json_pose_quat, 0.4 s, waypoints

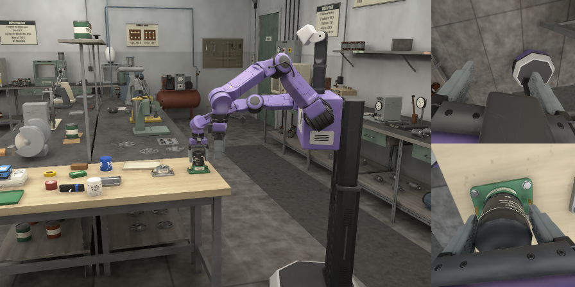R 672 -168 73, 0 0 -100, 92 38 0, 81. L 484 475 291, 0 0 -100, 0 -100 0, 94. Base. Camera 330 1997 698, 11 -97 -24, -99 -11 0
{"right": {"position": [0.672, -0.168, 0.073], "rotation": [0.000, -0.556, -0.831, 0.001], "gripper": 0.081}, "left": {"position": [0.484, 0.475, 0.291], "rotation": [0.000, -1.000, 0.000, 0.000], "gripper": 0.094}, "base": [0.000, 0.000, 0.000]}

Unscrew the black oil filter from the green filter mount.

{"right": {"rotation": [0.000, -0.917, -0.398, 0.001]}, "base": [0.000, 0.000, 0.001]}
